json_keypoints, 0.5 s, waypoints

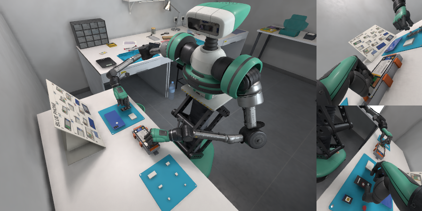R 428 -294 842, 1 4 -100, -1 100 4, 21, tips 17 22 106, 17 72 108, 6 44 74, -10 40 66, -21 39 60. L 462 42 841, 45 -36 -82, -63 52 -57, 0, tips 21 -44 80, 18 -46 124, 6 -44 74, -10 -40 66, -23 -39 60. Base. Camera 719 471 1527, -45 -60 -66, -81 59 2
{"right": {"points": [427.1, -298.9, 962.2, 427.9, -314.2, 841.5, 427.4, -273.6, 843.2], "thumb": [16.6, 22.0, 106.1], "index": [16.7, 71.7, 107.6], "middle": [6.0, 43.6, 74.4], "ring": [-10.0, 40.1, 66.0], "little": [-21.2, 39.1, 59.7]}, "left": {"points": [408.6, 85.2, 939.0, 455.9, 47.2, 835.0, 468.6, 36.8, 846.5], "thumb": [21.4, -43.9, 80.3], "index": [17.8, -45.9, 123.8], "middle": [5.8, -43.8, 74.2], "ring": [-10.1, -40.1, 66.4], "little": [-22.5, -39.0, 60.1]}, "base": [0.0, 0.0, 0.000]}

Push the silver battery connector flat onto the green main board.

{"right": {"points": [430.0, -297.5, 935.8, 430.0, -313.1, 815.2, 429.8, -272.9, 816.7], "thumb": [16.5, 21.4, 106.1], "index": [16.7, 71.2, 107.9], "middle": [5.9, 43.7, 74.8], "ring": [-10.0, 40.1, 66.3], "little": [-20.9, 39.4, 59.7]}, "left": {"points": [408.2, 85.4, 927.2, 455.4, 47.5, 823.1, 468.1, 37.1, 834.6], "thumb": [21.4, -44.2, 80.2], "index": [17.1, -48.0, 124.5], "ring": [-10.3, -40.1, 66.6]}}
